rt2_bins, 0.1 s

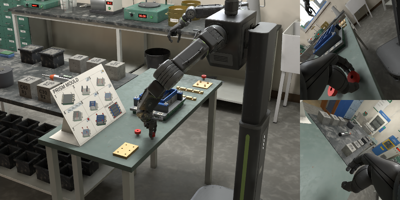R 532 -404 1081, -1 0 -100, 97 26 -1, 27, tips 12 19 105, 20 59 105, 5 60 105, -8 34 55, -18 33 50. L 305 315 831, 1 -1 -100, -26 97 -1, 27, tips 13 -17 105, 20 -57 106, 5 -56 106, -9 -34 55, -18 -33 50. Base. Camera -555 1891 1815, 44 -80 -41, -88 -48 -1

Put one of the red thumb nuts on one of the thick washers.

0 128 128 128 128 128 128 168 128 128 128 128 128 128 128 128 128 128 128 128 128 128 128 128 128 128 128 128 128 220 128 124 127 127 129 127 128 129 127 128 128 127 128 128 127 128 128 128
